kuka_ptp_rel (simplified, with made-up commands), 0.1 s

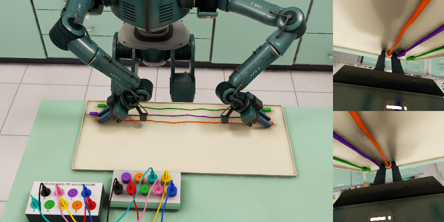R joints 100 2 -131 94 95 -97 -4, 398 -152 19, 1 -74 -67, 100 1 0, 18. L joints 98 55 -131 110 58 -99 -27, 390 432 19, -1 75 -66, -100 -2 0, 18. Torso joints 339. Base. Camera 1361 128 1114, -68 -3 -74, -5 100 0

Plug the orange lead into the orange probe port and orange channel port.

R: PTP_REL {A1 -0.05, A2 -0.09, A3 -0.01, A4 -0.08, A5 -0.01, A6 -0.02, A7 0.07}
L: PTP_REL {A1 -0.02, A2 -0.13, A3 0.02, A4 -0.14, A5 0.13, A6 -0.10, A7 -0.10}
